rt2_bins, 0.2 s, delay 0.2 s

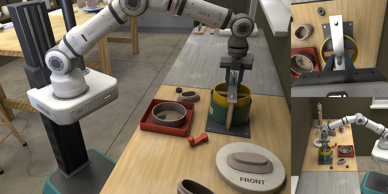R 657 359 155, 0 1 -100, 92 39 0, 32. Base. Camera 960 -452 594, -60 62 -51, 75 66 -6

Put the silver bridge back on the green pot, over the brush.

0 128 128 127 128 128 128 153 128 128 128
